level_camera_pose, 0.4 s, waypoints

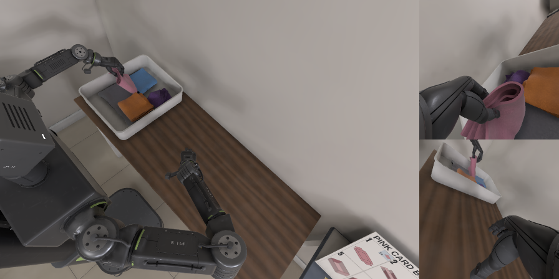R 2 905 339, 0 100 7, -6 -7 100, 78, tips 12 -6 104, 18 85 105, 3 84 105, -10 85 102, -23 84 88. L -355 893 804, 31 95 2, -91 30 -29, 7, tips 14 -25 106, 18 -46 106, 3 -45 105, -11 -39 102, -23 -40 92. Base. Camera 1828, 11 89 45, 99 -13 0
R501726335500600507494493600078t500500500i500500500m500500500r500500500l500500500 L411723451531595502409530471007t500500500i500500500m500500500r500500500l500500500 B500500500

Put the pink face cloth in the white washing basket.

R501726335500600507494493600077i500499500m500500499r500499500 L400734441537593504417535456000t500479493i499511496m500505497r500501499
